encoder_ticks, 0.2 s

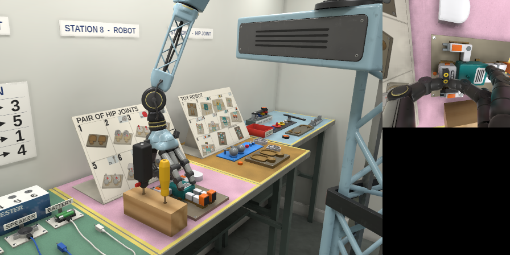R joints -8 76 22 100 123 -28 46, 552 249 48, -15 -7 -99, -89 -42 16, 7, tips 0 -18 158, 30 97 175, 0 12 160, -30 98 175. Torso joints 820. Camera -384 599 510, 87 -42 -27, -43 -90 1
1954,2910,2299,3180,3445,1734,2575,7,0,-18,158,30,97,175,0,12,160,-30,98,175,820

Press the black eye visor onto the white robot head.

1953,2917,2297,3176,3444,1735,2575,0,0,-5,151,30,95,176,0,-7,148,-30,96,176,819
